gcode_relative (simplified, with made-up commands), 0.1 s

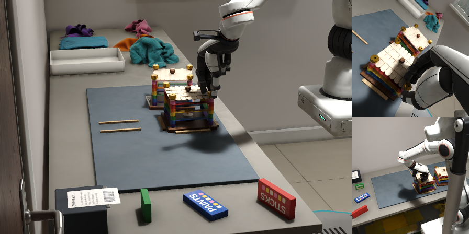R 534 33 143, -1 0 -100, 13 -99 0, 29, tips 21 41 177, 34 91 178, 9 92 178, -14 57 93, -30 55 84. Base. Camera 981 1706 711, -18 -92 -36, -98 20 0

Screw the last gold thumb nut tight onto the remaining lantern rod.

G91 G1 X-0.4 Y-0.4 Z0.2 A-0.2 B0.0 C11.1 S29.3
